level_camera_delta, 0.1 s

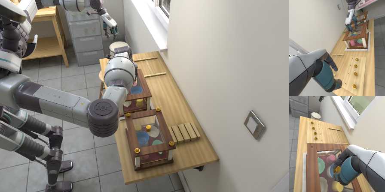R -82 893 1052, -5 98 -21, 46 21 86, 12, tips 20 40 153, 33 71 154, 8 74 154. L -239 831 1489, 0 100 0, -86 0 50, 19, tips 21 -31 153, 23 -86 155, 9 -55 93. Base. Camera 1067, 1 70 72, 100 -1 0

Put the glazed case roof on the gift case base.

R500499499500497500489t503523492i497487495m500489495 L500500500500500500499t500500500i500500500m500501499 B500500500
